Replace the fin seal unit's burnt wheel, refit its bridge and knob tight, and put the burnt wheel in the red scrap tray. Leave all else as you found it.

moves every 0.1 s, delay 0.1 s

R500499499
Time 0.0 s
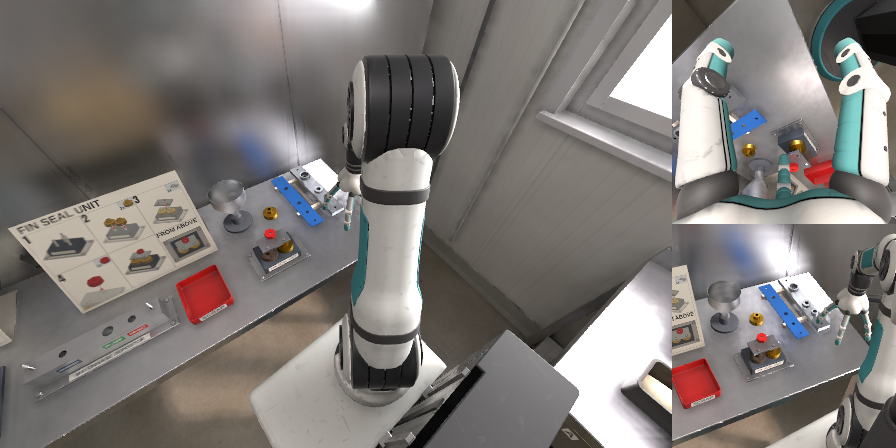C551 R510661400500600500423500436158t500410647i585472647m553573647r447573647l415472647e514539318

R497499498500504500500t500504500i496501500m498497500r502497500l504501500
R491499497500511500500t500507500i493502500m496494500r504494500l507502500
R486499496500516500500t500510500i491503500m494492500r506492500l509503500
R484499495500518500500t500510500i490503500m494492500r506492500l510503500
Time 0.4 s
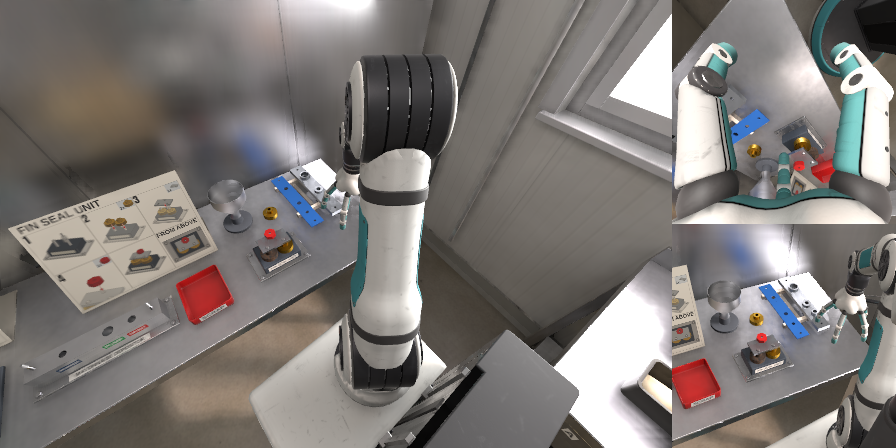C551 R508661400500600500416500445153t500416647i580474647m550568647r450568647l420474647e513538317

R484499495500518500500t500509500i490503500m494492500r506492500l510503500
R485499495500518500500t500506500i490504500m494491500r506491500l510504500
R485498495500518500500t500505500i490504500m494491500r506491500l510504500
R485498496500518501500t500505500i490504500m494491500r506491500l510504500
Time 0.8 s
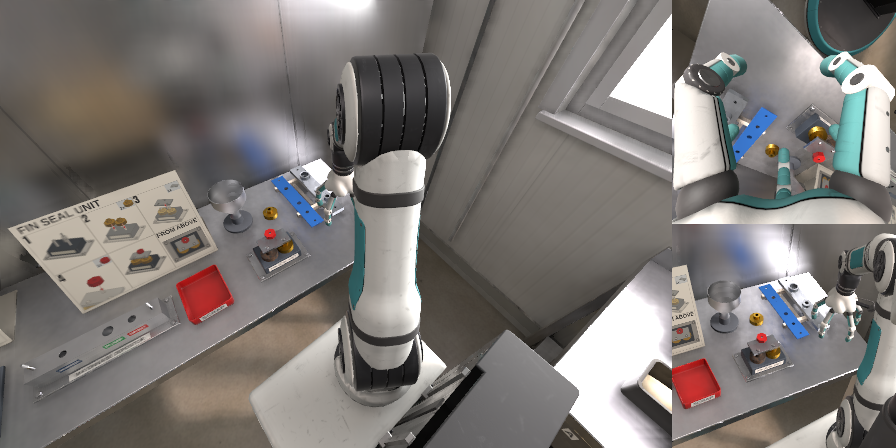C551 R502661398501600500406500466132t500426647i569477647m543559647r457559647l431477647e511538316

R485499496500518501500t500507500i490503500m493491500r507491500l510503500
R485499495500518500500t500507500i489503500m493491500r507491500l511503500
R485499495500518500500t500508500i489503500m493491500r507491500l511503500
R485499496500518500500t500508500i489503500m493491500r507491500l511503500
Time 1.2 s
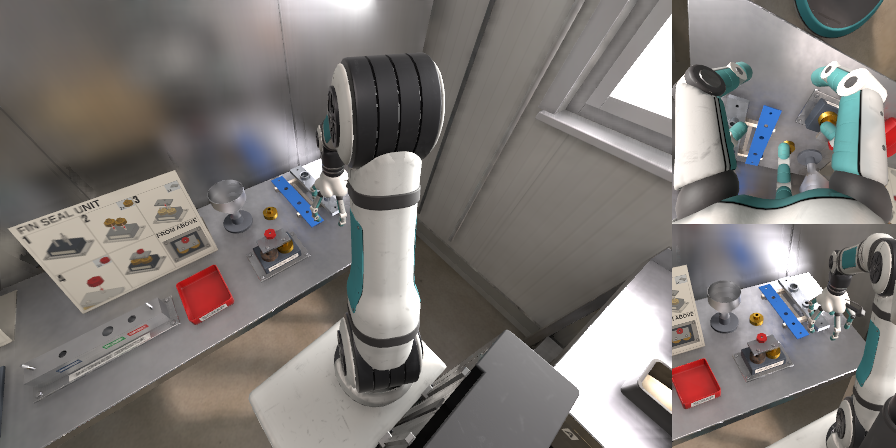C551 R494661396500600500400500497106t500434647i556482647m534547647r466547647l444482647e509538315

R485499496500517500500t500509500i489504500m493491500r507491500l511504500
R485499496500517501500t500509500i489504500m493491500r507491500l511504500
R485499495500518501500t500509500i495502500m497495500r503495500l505502500
R485498495500518500500t500510500i495502500m497495500r503495500l505502500
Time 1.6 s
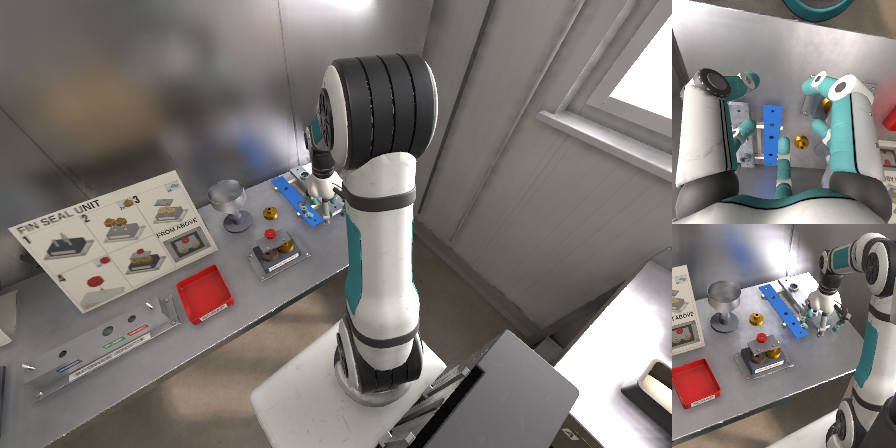C551 R488661395500600500402500520085t500444647i545486647m527538647r473538647l455486647e507538315

R485498495500518500500t500510500i497501500l503501500
R485499496500518500500t500501499i498501499m499498499r501498499l502501499
R485499496500518500500t500508498i486504496m492489496r508489496l514504496
R485499496500518501500t500503500i499500500m499499500r501499500l501500500
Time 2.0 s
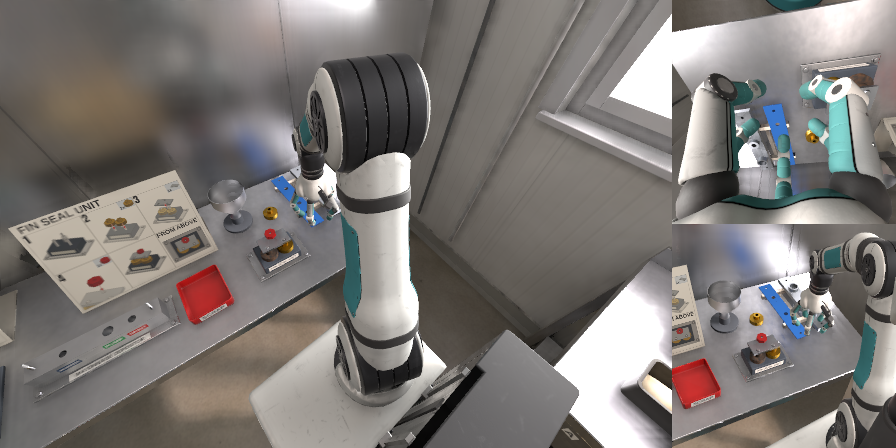C551 R480660393501600500413501549071t500453647i540487647m525533647r475533647l460487647e505538314

R485499495500518501500t500504501
R486499495500518500500t500503500i499500500m499500500r501500500l501500500
R485498496500517500500t500502500i503499500m502503500r498503500l497499500
R485499496500517500500t500501500
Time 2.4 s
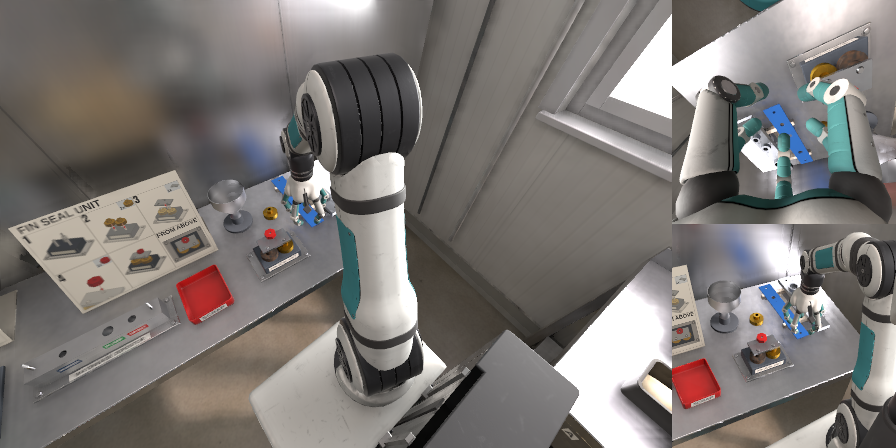C551 R473660391500600500429500570062t500459647i536488646m522531646r478531646l464488646e503538314

R485499496500518500500
R486499496501518501500
R485499496501518501500
R485499495500518500500
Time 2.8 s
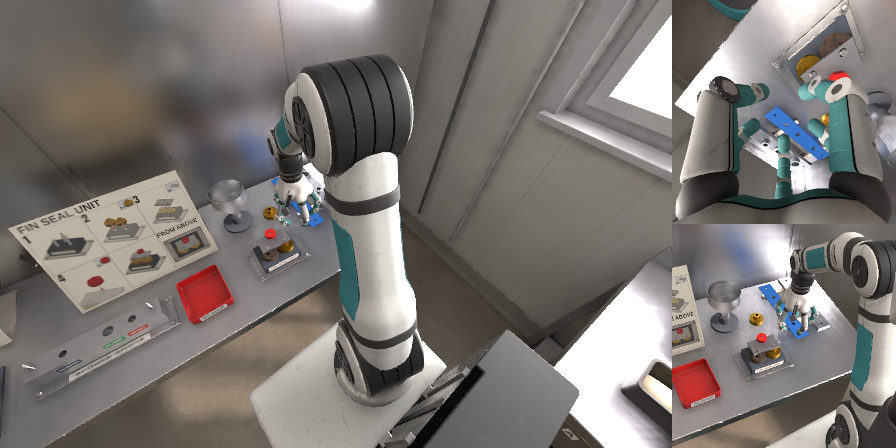C551 R467660390500600500450500587066t500459647i539487646m524533646r476533646l461487646e501538314

R485499495500518500500
R486499496500518501500
R486500496500518501500
R486501496500518500500
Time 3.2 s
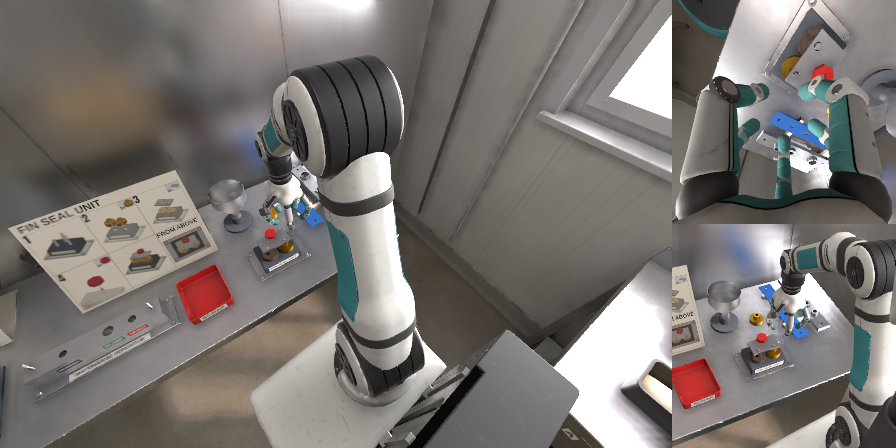C551 R460660388500600500476500597066t500459647i539487646m524533646r476533646l461487646e499539314

R485501496500518500500
R485501496500517500500
R486501496500517501500
R486503495500518501500
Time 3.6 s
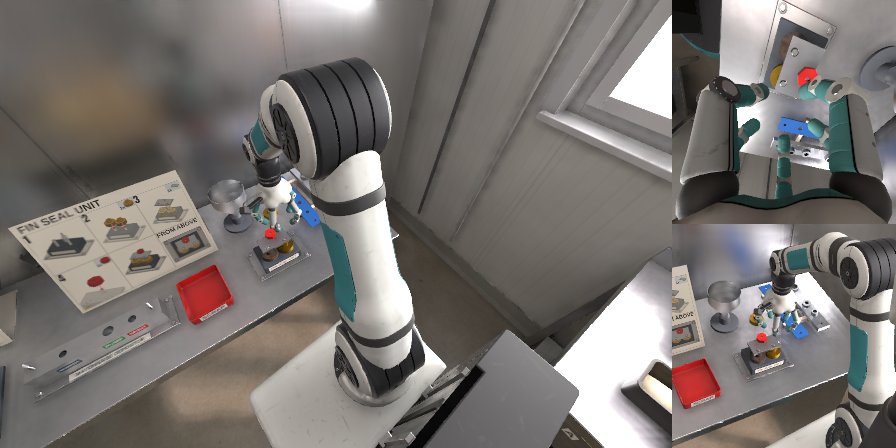C551 R454661386501600500499500600066t500459647i539487646m524533646r476533646l461487646e496539315

R488505496500517500500
R491507497500515500500
R495506499500511501500
hold
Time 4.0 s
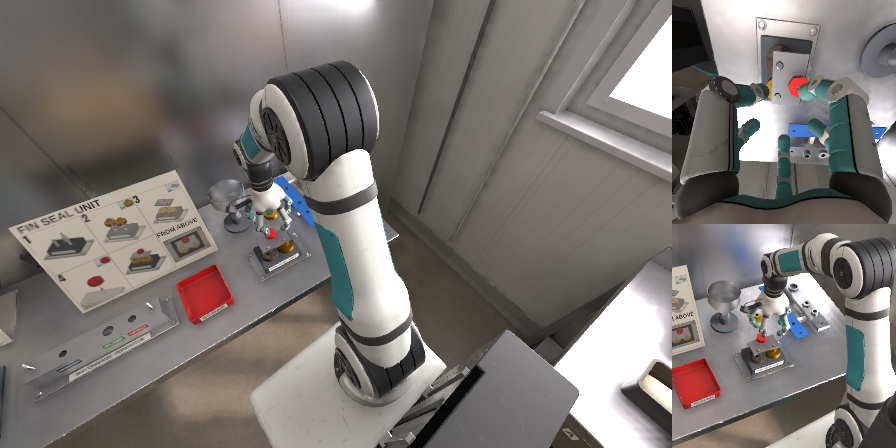C551 R448664385500600500526500597066t500459647i539487646m524533646r476533646l461487646e494541316

R501500499500501500500
hold
hold
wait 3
R502498499
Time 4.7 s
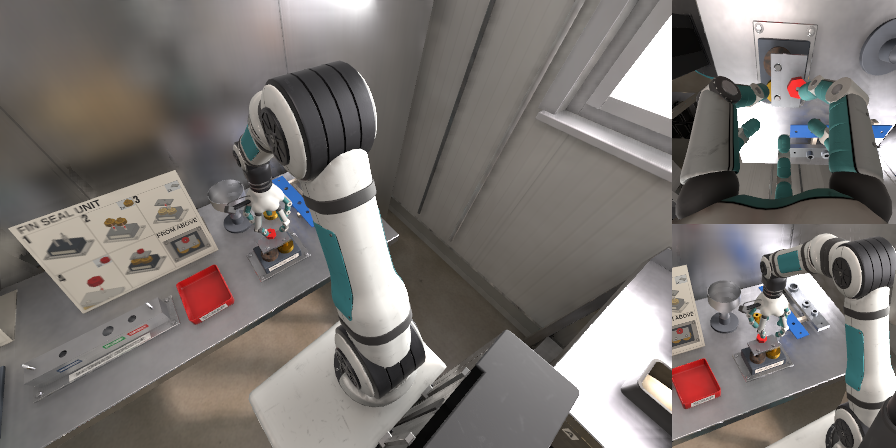C551 R447664385500600500528500596066t500459647i539487646m524533646r476533646l461487646e493541316

hold
hold
R502499500
hold
R501501500500501500500t500502500i499500501m499499501r501499501l501500501
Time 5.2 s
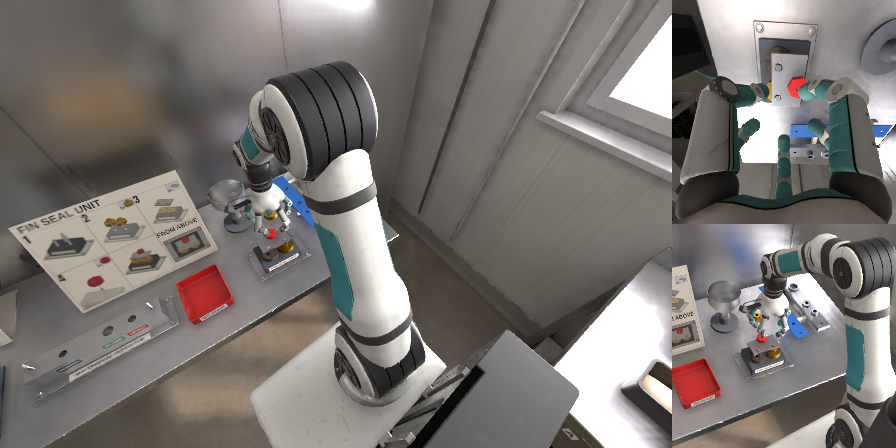C551 R448664385500600500528500596066t500459647i539487646m524533646r476533646l461487646e493541316

R497509503500506500500t500505500i496501501m498497501r502497501l504501501
R493517505500511501500t500505500
R490523507500515501500t500504500i495502500m497496500r503496500l505502500
R491526507500517500500t500506498i491503497m494492497r506492497l509503497
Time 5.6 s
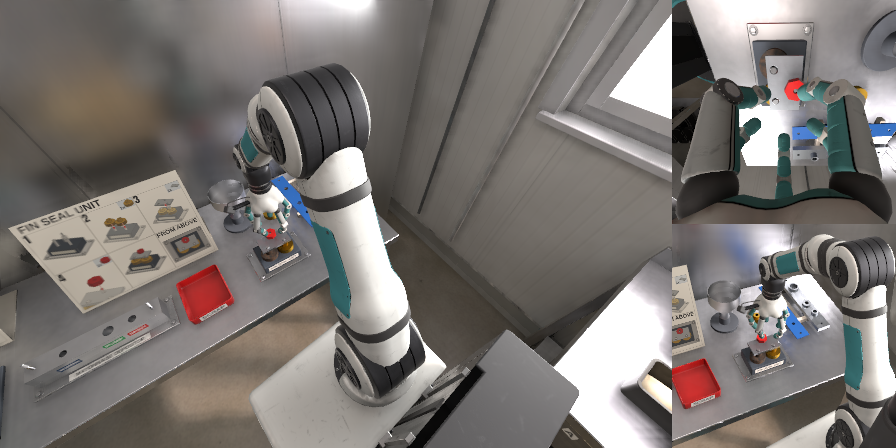C551 R446666386500600500534500594062t500462647i537488647m523532647r477532647l463488647e491543319

R494527505500514500500t500501500i498501500m499498500r501498500l502501500
R497524502501509500500t500504499i494502498m497495498r503495498l506502498
R499518501501505500500t500510497i486505495m492489495r508489495l514505495
R500512500t500502501i498501501m499499501r501499501l502501501
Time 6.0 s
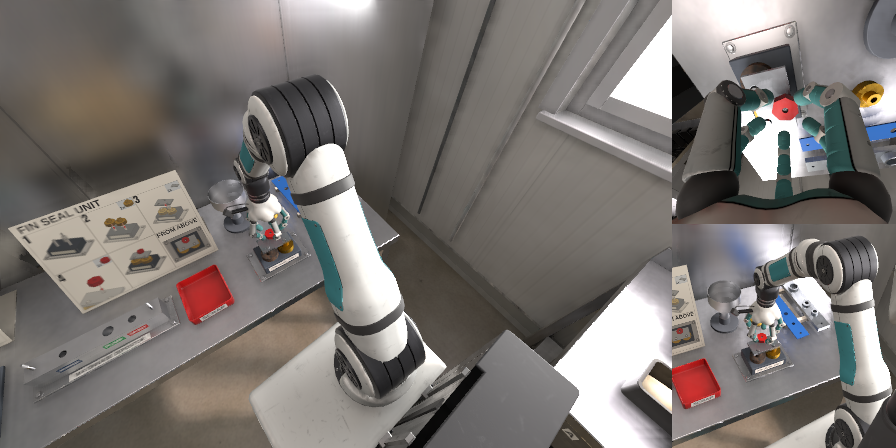C551 R443679388500600500554500584051t500467646i531490646m520527646r480527646l469490646e486548325

R501505500500500501500t500502501i499500502m499499502r501499502l501500502
Rt500502502i506498503m499499503r501499503l494498503
Rt500508501m496494501r504494501
Rt500504500m497496500r503496500
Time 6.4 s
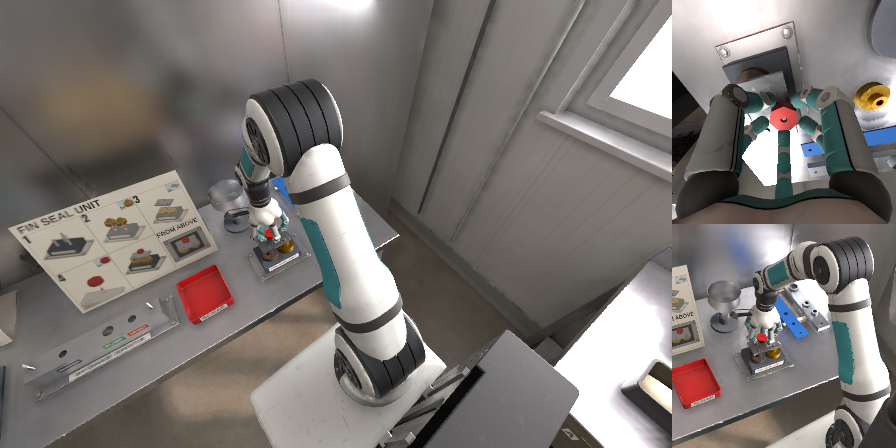C551 R442682388500600500556500583040t500472646i527491646m517523646r483523646l473491646e485550327

Rt500505500m497496500r503496500
Rt500507496i490503496m494492495r506492495l510503496
Rt500516492i478507490m487482488r513483488l522507490
Rt500523486i469510482m481474479r519474479l531510482
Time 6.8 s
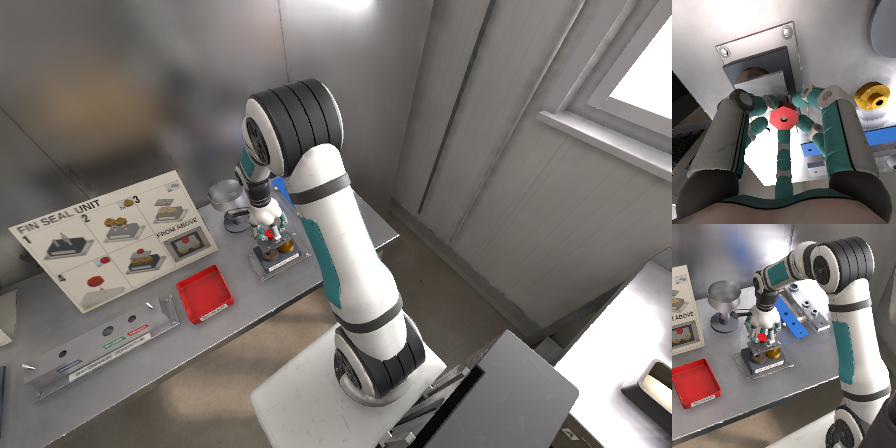C551 R442682388500600500556500583031t500476647i525492645m514519647r486519647l474492645e485550327

Rt500524486m481474479
Rt500523486i475507485m481475479l524507485
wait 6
R501498499500478500500
R501498499500456500500
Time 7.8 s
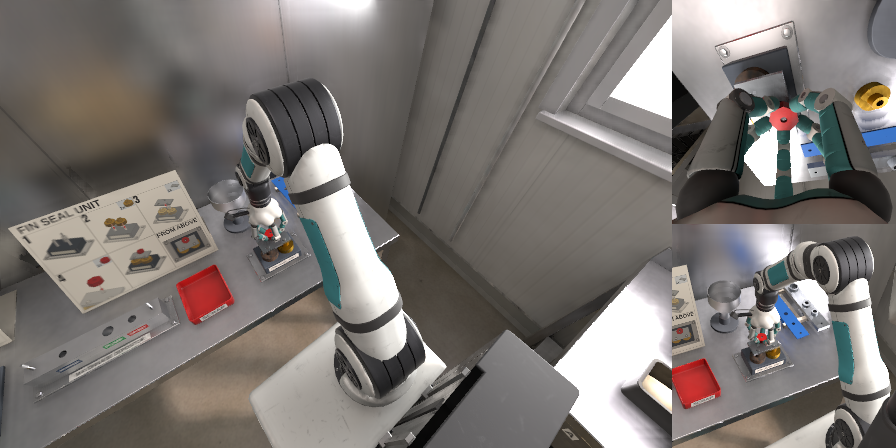C551 R443683388500600500556500583029t500477646i523493644m514518646r487518646l477493644e485550327

R501498499500448500500r520476480l524506486
R501497499500448500500
R501497499500448500500
R501498499500448500500
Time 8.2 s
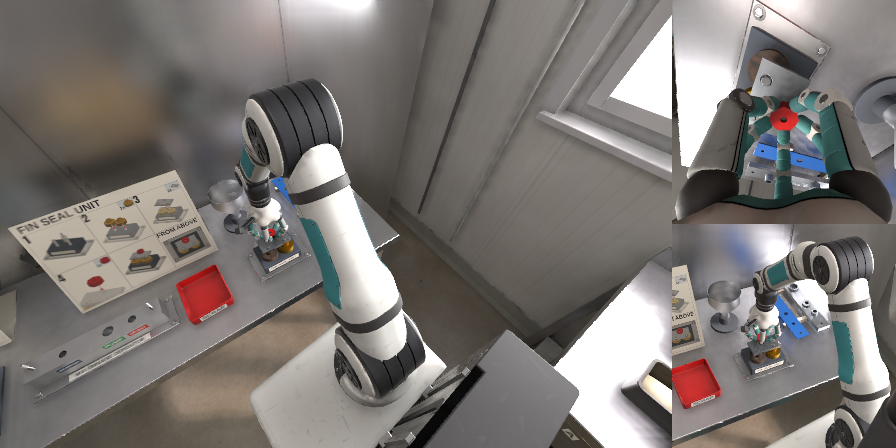C551 R442683388500600500479500598029t500477646i523494644m513518646r487518646l478493644e485550327

R502498499500447500500
R502497499500447500500
R502498499500448500500
R502498499500448500500
